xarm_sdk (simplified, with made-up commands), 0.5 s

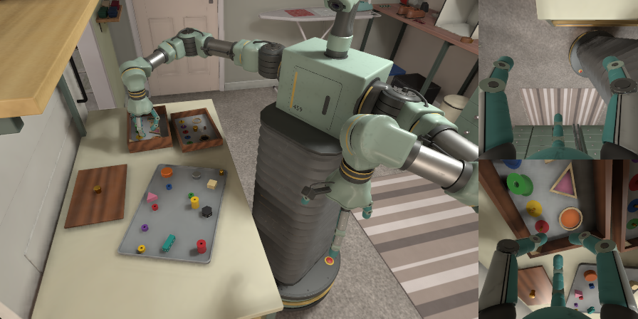R 412 -544 86, 1 0 -100, -27 96 0, 41, tips 0 -29 147, 24 14 147, -24 14 147. L 363 269 240, 0 0 -100, 0 -100 0, 142, tips 0 82 147, 71 -41 147, -71 -41 147. Base. Camera 802 388 764, -53 -53 -66, -72 69 3
right.set_servo_cartesian([412.2, -543.6, 86.4, -179.7, 0.3, -164.2])
right.set_gripper_position(244)
right.move_thumb(0.0, -28.9, 146.8)
right.move_index(24.4, 14.0, 146.7)
right.move_middle(-24.5, 13.9, 146.6)
left.set_servo_cartesian([363.5, 268.6, 240.3, -180.0, 0.1, 0.0])
left.set_gripper_position(850)
left.move_thumb(0.0, 82.0, 146.6)
left.move_index(71.1, -41.0, 146.5)
left.move_middle(-71.1, -41.0, 146.5)
base.move(0.0, 0.0, 0.0)

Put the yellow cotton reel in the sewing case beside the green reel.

right.set_servo_cartesian([432.0, -398.3, 88.5, -180.1, 0.0, -163.0])
right.set_gripper_position(246)
right.move_thumb(0.0, -28.2, 146.8)
right.move_index(24.8, 14.1, 146.8)
right.move_middle(-24.9, 14.1, 146.9)
left.set_servo_cartesian([363.5, 268.5, 240.4, -180.0, 0.1, 0.0])
base.move(-0.1, 0.0, 0.0)
